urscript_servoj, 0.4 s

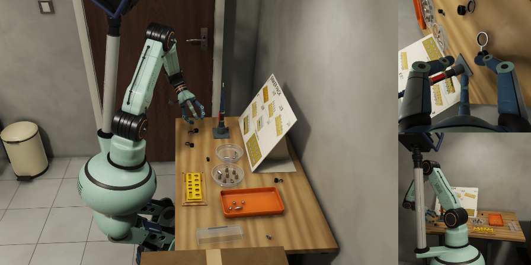R joints -50 26 115 -48 78 6, 306 151 70, 20 -75 -63, 31 65 -69, 44, tips 0 -30 146, 26 15 147, -26 15 147. Torso joints 161. Base. Camera -214 -1216 987, 30 77 -56, 93 -36 0
servoj([-0.8766, 0.4454, 2.0144, -0.8401, 1.3599, 0.1079])
rq_move(177)
set_thumb([0.000, -0.030, 0.146])
set_index([0.026, 0.015, 0.147])
set_middle([-0.026, 0.015, 0.147])
set_torso([0.161])
set_base([0.000, 0.000, 0.0000])

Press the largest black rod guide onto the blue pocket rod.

servoj([-0.8258, 0.3018, 2.1110, -0.7706, 1.1783, 0.2326])
